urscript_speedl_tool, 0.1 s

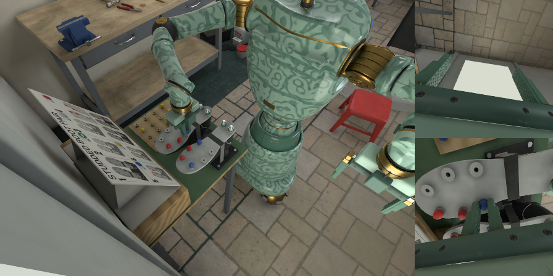R -94 682 516, 0 100 0, 69 0 72, 14. L 343 523 216, 0 100 0, 69 0 -73, 110. Base. Camera 830, -2 82 58, 100 2 0

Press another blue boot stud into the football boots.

speedl(in_tool([-0.001, 0.003, 0.036, 0.00, 0.00, 0.00]), a=5) # right
rq_move(255) # right
speedl(in_tool([0.000, 0.000, 0.000, 0.00, 0.00, 0.00]), a=5) # left
rq_move(0) # left
set_base([0.000, 0.000, 0.00])
